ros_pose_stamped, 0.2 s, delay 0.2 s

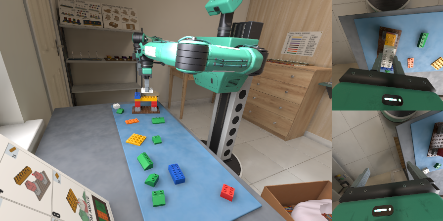R 464 -320 192, 0 -1 -100, 18 98 -1, 110. L 497 -49 142, -1 0 -100, 27 96 0, 30. Base. Camera 776 788 401, -40 -82 -40, -91 42 6
right_pose: {position: {x: 0.4636, y: -0.3200, z: 0.1919}, orientation: {x: 0.092, y: 0.996, z: -0.007, w: 0.001}}
right_gripper: {position: 0.1100}
left_pose: {position: {x: 0.4971, y: -0.0493, z: 0.1418}, orientation: {x: -0.136, y: -0.991, z: 0.001, w: 0.003}}
left_gripper: {position: 0.0304}
base: {forward: 0.0000, left: 0.0000, turn_left: 0.000}

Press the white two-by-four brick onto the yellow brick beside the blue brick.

right_pose: {position: {x: 0.4636, y: -0.3201, z: 0.1919}, orientation: {x: 0.092, y: 0.996, z: -0.008, w: 0.001}}
left_pose: {position: {x: 0.4994, y: -0.0491, z: 0.1351}, orientation: {x: -0.136, y: -0.991, z: -0.001, w: 0.002}}
left_gripper: {position: 0.0184}
base: {forward: 0.0001, left: 0.0000, turn_left: 0.000}
